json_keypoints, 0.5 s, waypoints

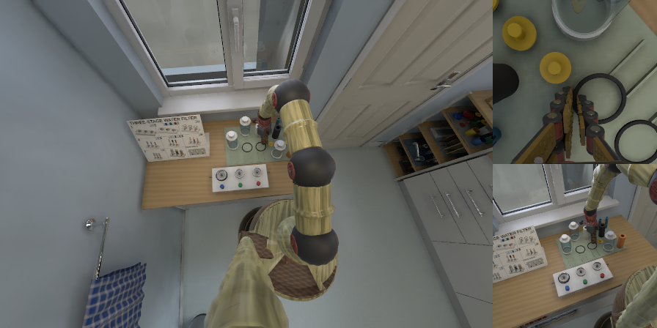R 610 198 31, -9 -9 -99, -90 43 4, 5. Camera 36 207 1060, 35 7 -93, 20 -98 0
{"arm": {"points": [620.6, 208.3, 150.1, 621.1, 192.3, 30.5, 598.6, 203.2, 31.5]}}

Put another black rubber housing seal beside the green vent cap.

{"arm": {"points": [607.0, 215.7, 173.3, 607.1, 200.7, 53.8, 588.2, 207.4, 54.7]}}
